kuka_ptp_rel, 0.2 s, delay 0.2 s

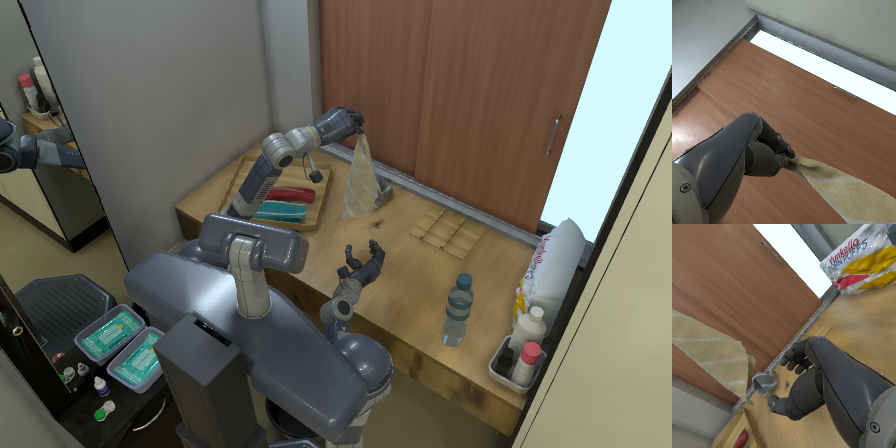R joints -73 11 32 98 -63 -35 141, 524 91 978, 66 74 -8, 75 -67 -1, 49, tips 15 15 124, 21 79 125, 4 79 125, -13 80 121, -27 81 109. L joints 34 72 -31 99 43 -60 -9, 624 174 1288, 84 -7 -54, -44 49 -75, 0, tips 10 -46 123, 22 -46 124, 3 -53 128, -13 -47 122, -27 -49 110. Torso joints 552. Base. Camera -418 -543 2235, 55 42 -72, 60 -80 -1

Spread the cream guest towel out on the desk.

R: PTP_REL {A1 -0.02, A2 -0.12, A3 -0.01, A4 -0.33, A5 -0.52, A6 0.15, A7 0.69}
R: GRIP(49.2)
L: PTP_REL {A1 -1.28, A2 -1.53, A3 1.59, A4 0.77, A5 -2.72, A6 0.16, A7 4.84}
